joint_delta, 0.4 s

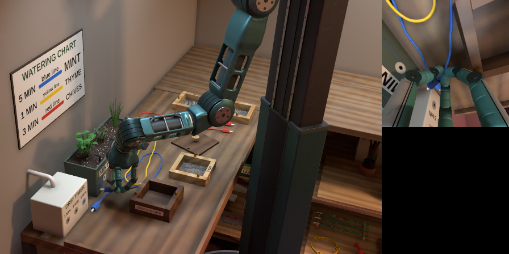R joints -3 9 83 -39 -93 -82, 444 -45 53, 9 2 -100, 9 100 3, 2, tips 0 -12 154, 7 4 152, -6 4 153. Torso joints 807. Base. Camera 837 1218 1042, -38 -78 -50, -91 41 6

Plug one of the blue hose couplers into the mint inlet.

R561524470546377616499t500514494i489493493m514492491 B500500500
